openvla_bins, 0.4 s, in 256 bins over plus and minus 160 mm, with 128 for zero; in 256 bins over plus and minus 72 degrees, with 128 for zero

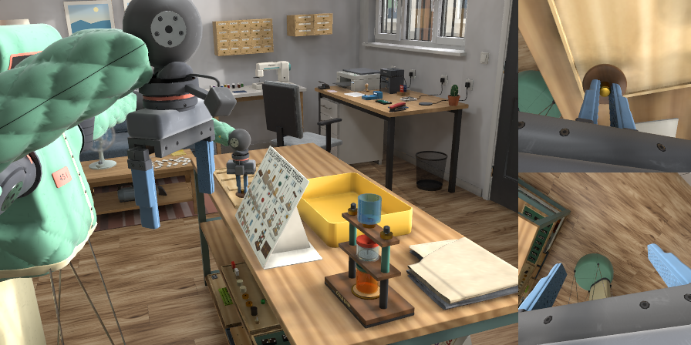R -100 34 608, 4 95 32, -45 30 -84, 110. L -67 70 1942, 4 95 32, 99 1 -15, 14. Base. Camera 742, -5 -95 -32

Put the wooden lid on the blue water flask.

128 128 128 128 128 128 255 131 94 106 128 128 128 0 128 128 128
